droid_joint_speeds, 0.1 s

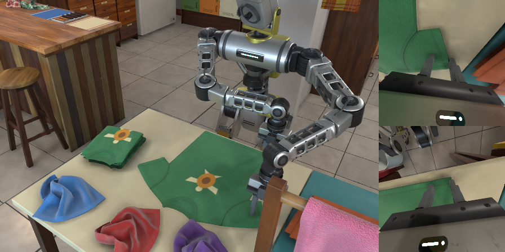R joints 71 -23 -93 74 -108 89 -82, 278 201 861, 0 0 -100, -1 100 0, 38. L joints 81 44 -97 76 -102 63 -144, 576 282 856, 26 0 -96, -2 100 0, 37. Torso joints 412. Base. Camera 1278 468 1659, -70 -45 -56, -55 84 1

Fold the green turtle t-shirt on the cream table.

[-0.01, 0.03, -0.02, 0.04, -0.01, -0.01, 0.02, 0.69, 0.00, -0.04, -0.01, -0.04, -0.01, 0.03, 0.01, 0.70, 0.000, 0.000, 0.000, 0.00]
